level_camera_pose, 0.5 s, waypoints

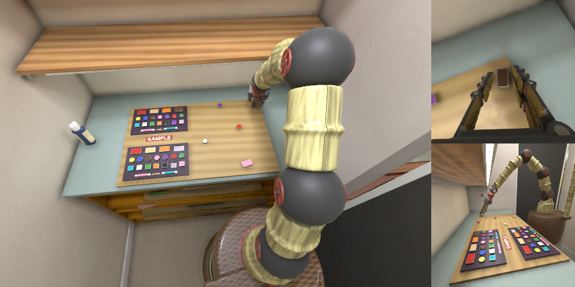R 213 718 738, 12 85 51, 97 1 -25, 42. Camera 780, 0 84 54, 100 0 0
R553680434512585551597501475042

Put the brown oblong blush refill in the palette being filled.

R553683435511587548597501477041
